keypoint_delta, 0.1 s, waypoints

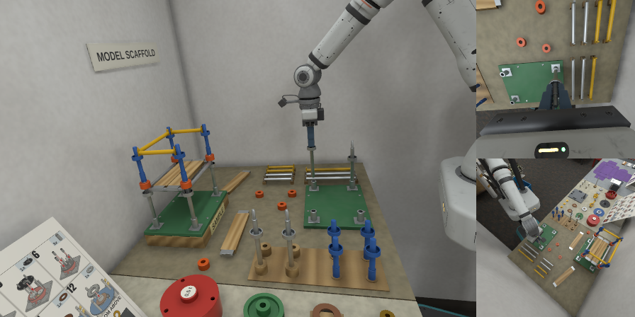R 207 324 930, 0 100 0, 24 0 97, 11. Base. Camera 1317, -5 35 94, 99 14 0

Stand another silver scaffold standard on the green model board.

R502508500502500511498500490 B500500500
